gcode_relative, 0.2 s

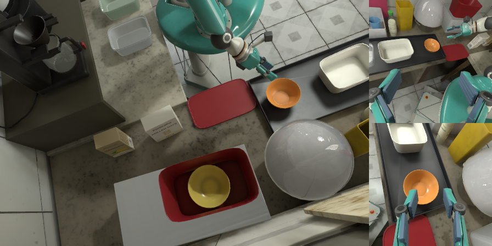R 389 -363 221, 72 13 -68, 47 -82 33, 45. L 415 75 438, 18 -82 -55, -90 -36 25, 96. Camera 456 -855 1068, -29 21 -93, 88 44 -18

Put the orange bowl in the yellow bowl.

T1 G91 G1 X23.8 Y15.3 Z-31.9 A-2.9 B5.3 C-5.0 S45.4
